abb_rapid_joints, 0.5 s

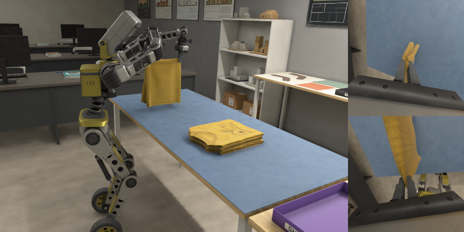R joints 115 -18 -71 63 -68 95 72, 312 208 354, -7 25 -97, 28 -93 -26, 8. L joints 123 21 -114 46 -73 112 34, 542 276 353, -7 25 -97, 27 -93 -26, 8. Torso joints 377. Base. Camera 12 -1770 646, 23 92 -32, 97 -23 3
T_ROB_R: MoveAbsJ [115.2,-17.9,-71.5,63.2,-67.5,95.1,72.5], vmax, fine, tool0;
T_ROB_R: g_MoveTo 8.1;
T_ROB_L: MoveAbsJ [122.9,21.1,-114.1,46.3,-73.0,112.3,34.5], vmax, fine, tool0;
T_ROB_L: g_MoveTo 8.4;
Set_torso [377.5];
Set_base [0.0,0.0,0.0];

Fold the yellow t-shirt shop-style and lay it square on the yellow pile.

T_ROB_R: MoveAbsJ [123.3,-17.3,-75.3,57.4,-59.4,98.9,67.8], vmax, fine, tool0;
T_ROB_R: g_MoveTo 7.9;
T_ROB_L: MoveAbsJ [123.8,15.4,-113.9,35.1,-70.5,114.7,30.3], vmax, fine, tool0;
T_ROB_L: g_MoveTo 7.9;
Set_torso [378.7];
Set_base [0.2,0.0,0.0];
